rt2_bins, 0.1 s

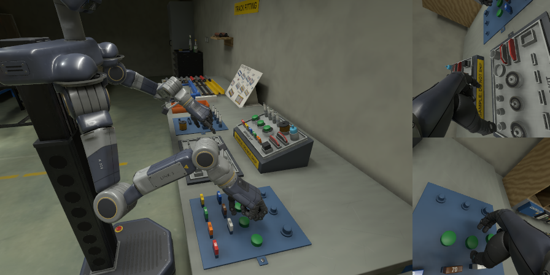R 491 -425 46, 0 1 -100, 91 -42 0, 48, tips 15 15 124, 24 78 125, 6 78 125, -10 41 66, -21 39 60. L 470 20 121, 38 26 -89, -57 82 0, 57, tips 15 2 124, 15 -96 125, 6 -44 74, -10 -40 66, -21 -39 59. Base. Camera 286 -843 544, 19 86 -47, 98 -22 -1

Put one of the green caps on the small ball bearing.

0 128 128 126 127 128 123 127 128 128 128 128 128 128 128 128 128 128 128 128 128 128 128 130 136 129 124 132 137 103 128 128 128 128 128 128 128 128 128 128 128 128 128 128 128 128 128 128
